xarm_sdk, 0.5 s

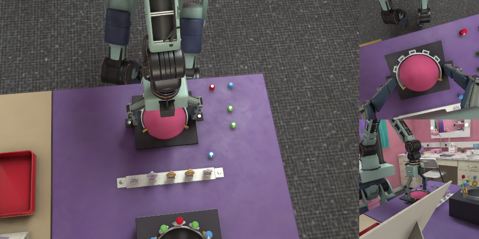R 486 88 17, 0 0 -100, -23 97 0, 138. Camera 866 126 947, -38 0 -93, -11 99 4
arm.set_servo_cartesian([485.5, 87.6, 17.0, 180.0, -0.1, -166.6])
arm.set_gripper_position(850)

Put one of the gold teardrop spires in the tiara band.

arm.set_servo_cartesian([506.8, 99.5, 53.3, 179.9, 0.0, -152.8])
arm.set_gripper_position(703)
